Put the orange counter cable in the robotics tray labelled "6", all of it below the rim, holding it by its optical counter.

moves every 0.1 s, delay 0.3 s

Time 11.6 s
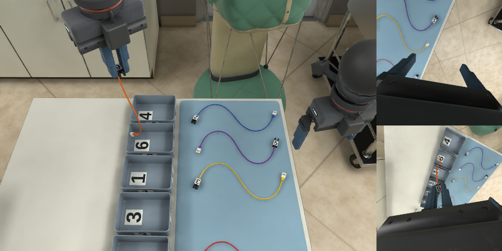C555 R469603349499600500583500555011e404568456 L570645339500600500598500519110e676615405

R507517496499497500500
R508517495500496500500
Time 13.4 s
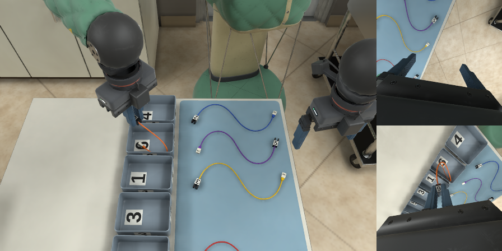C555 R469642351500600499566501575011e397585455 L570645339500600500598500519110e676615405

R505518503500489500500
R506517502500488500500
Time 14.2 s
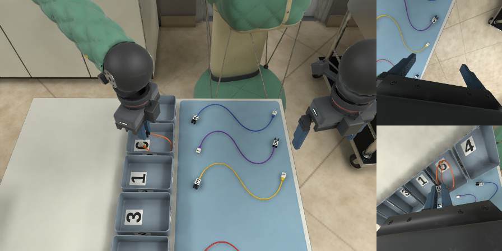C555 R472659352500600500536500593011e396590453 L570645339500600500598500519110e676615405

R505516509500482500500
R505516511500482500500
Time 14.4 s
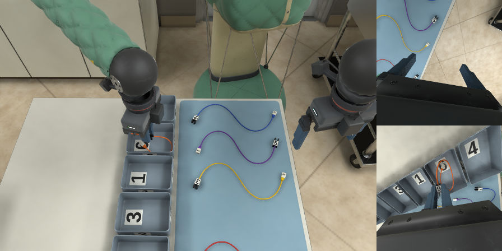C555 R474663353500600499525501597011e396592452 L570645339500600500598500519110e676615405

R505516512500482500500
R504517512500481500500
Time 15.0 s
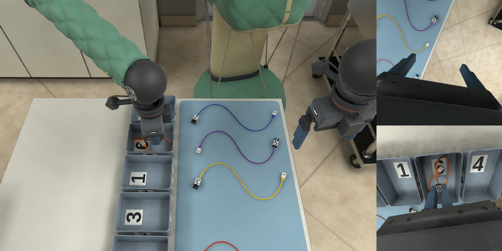C555 R477675359500600500483500598011e394597452 L571645339500600500598500519110e676615405

R501500501
hold
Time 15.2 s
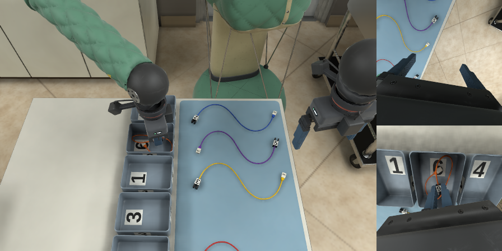C555 R478679361500600500473500596011e394598453 L570645339500600500598500519110e676615405

hold
hold
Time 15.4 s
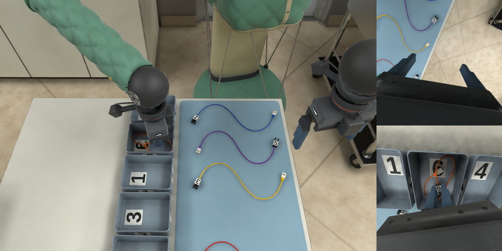C555 R478681361500600500473500596011e394599452 L570645339500600500598500519110e676615405

hold
R500498500
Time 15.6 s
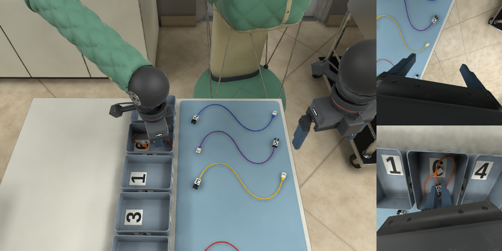C555 R478681361500600500473500596011e394599452 L570645339500600500598500519110e676615405

hold
hold
hold
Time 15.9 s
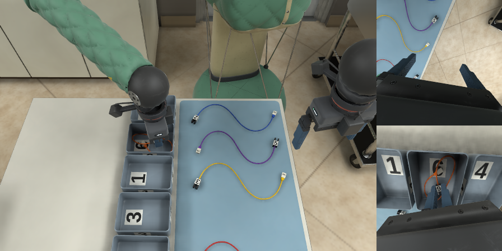C555 R478681361500600500473500596011e394599452 L570645339500600500598500519110e676615405

R501498501500500500513
hold
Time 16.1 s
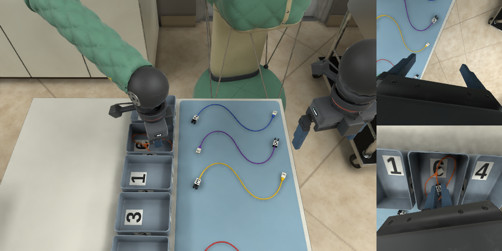C555 R478681360500600500473500596011e394598452 L570645339500600500598500519110e676615405

hold
R500498502
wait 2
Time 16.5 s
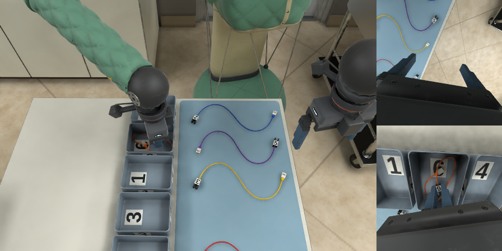C555 R478681360500600500473500596011e394598452 L570645339500600500598500519110e676615405

R501495501
R501489501
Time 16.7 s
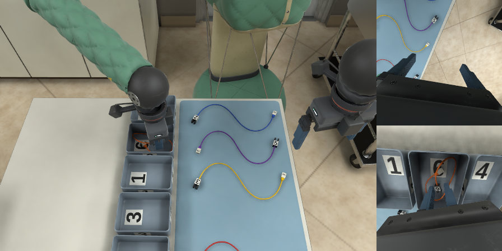C555 R478681360500600500473500596024e394598452 L570645339500600500598500519110e676615405

R501479501e502498497
R500470501
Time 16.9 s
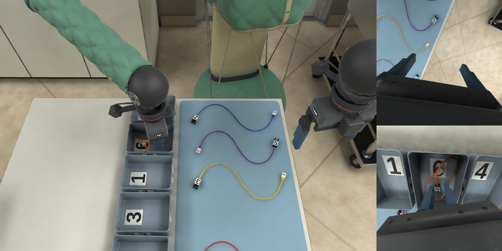C555 R478680361500600500473500596024e394599452 L570645339500600500598500519110e676615405

R500462502
R501455502
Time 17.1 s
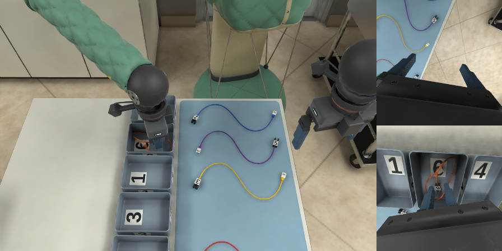C555 R478679360500600500473500596024e394598453 L570645339500600500598500519110e676615405

R501454501500499500536
R501458501
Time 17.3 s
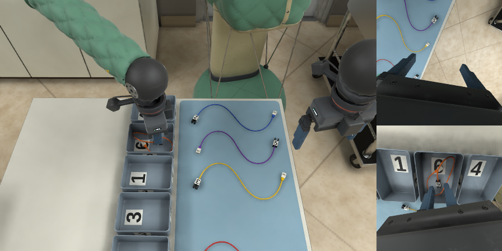C555 R478674360500600500473500596024e393598454 L570645339500600500598500519110e676615405

R500467501
R500478501
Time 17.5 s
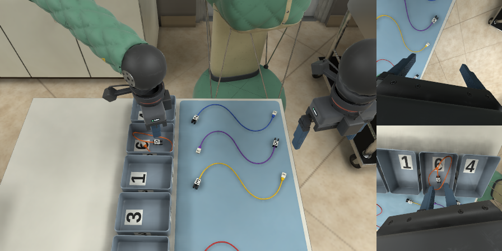C555 R478663361500600500473501596024e393596455 L570645339500600500598500519110e676615405

R501487501e503497495
hold
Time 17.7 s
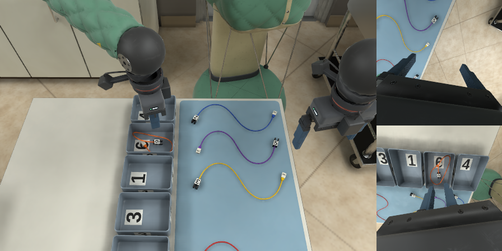C555 R478654361500600499472501596028e394593456 L571645339500600500598500519110e676615405

hold
hold
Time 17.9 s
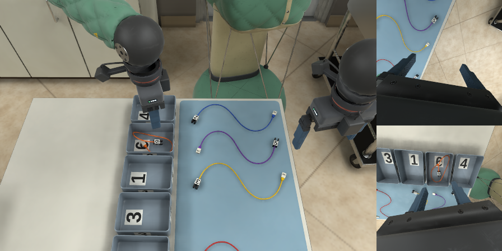C555 R478649360500600499472501596060e394591456 L570645339500600500598500519110e676615405

hold
hold
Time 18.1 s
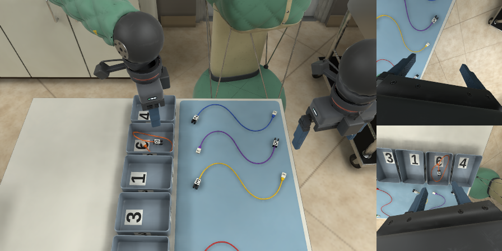C555 R478648360500600500472500596060e394592456 L570645339500600500598500519110e676615405

hold
hold
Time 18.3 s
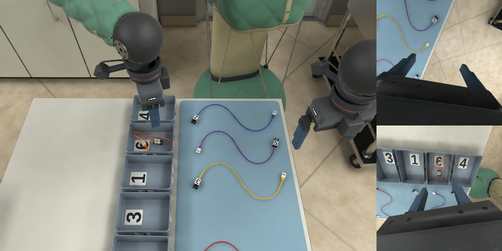C555 R478648360500600500472500596060e394592456 L570645339500600500598500519110e676615405

hold
hold
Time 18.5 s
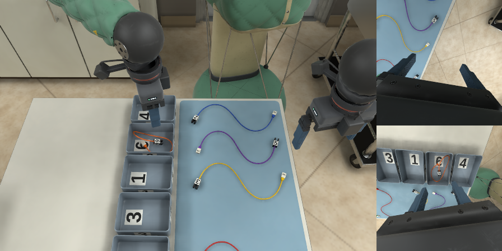C555 R478648360500600500472500596060e394592456 L570645339500600500598500519110e676615405

hold
hold
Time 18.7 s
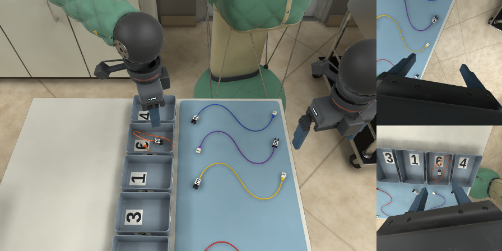C555 R478648360500600500472500596060e394592456 L570645339500600500598500519110e676615405

hold
hold
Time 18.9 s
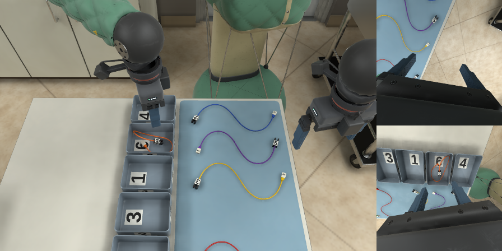C555 R478648360500600500472500596060e394592456 L570645339500600500598500519110e676615405

hold
hold
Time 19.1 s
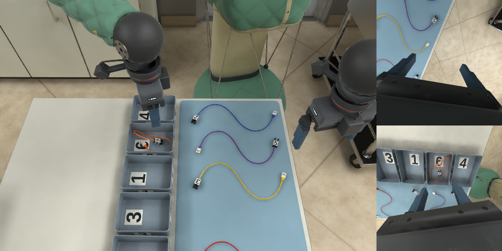C555 R478648360500600500472500596060e394592456 L570645339500600500598500519110e676615405

hold
hold
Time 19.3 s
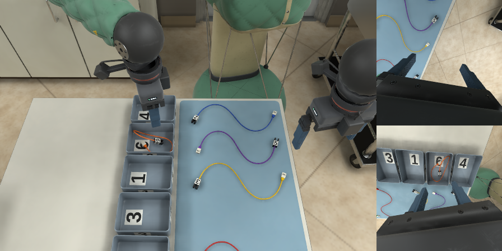C555 R478648360500600500472500596060e394592456 L570645339500600500598500519110e676615405

hold
hold
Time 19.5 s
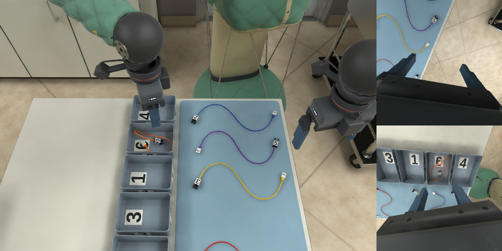C555 R478648360500600500472500596060e394592456 L570645339500600500598500519110e676615405

hold
hold
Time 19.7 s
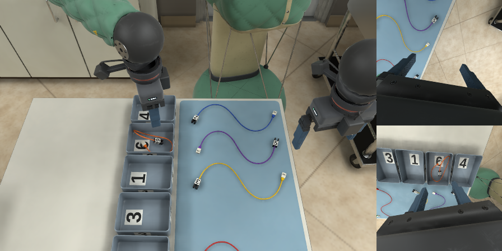C555 R478648360500600500472500596060e394592456 L570645339500600500598500519110e676615405

hold
hold
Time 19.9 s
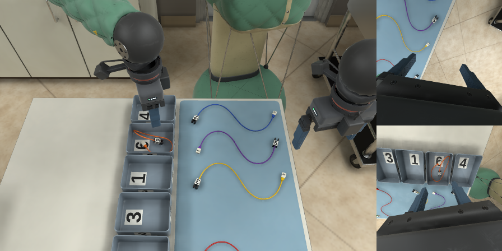C555 R478648360500600500472500596060e394592456 L570645339500600500598500519110e676615405

hold
hold
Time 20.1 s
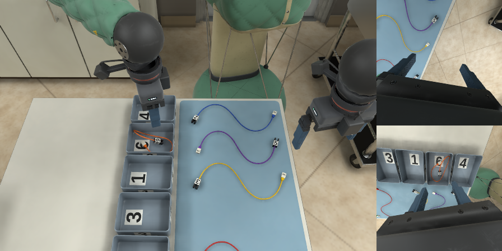C555 R478648360500600500472500596060e394592456 L570645339500600500598500519110e676615405

hold
hold
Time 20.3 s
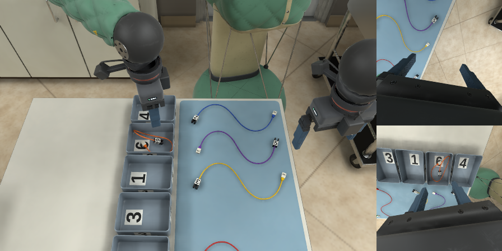C555 R478648360500600500472500596060e394592456 L570645339500600500598500519110e676615405

done
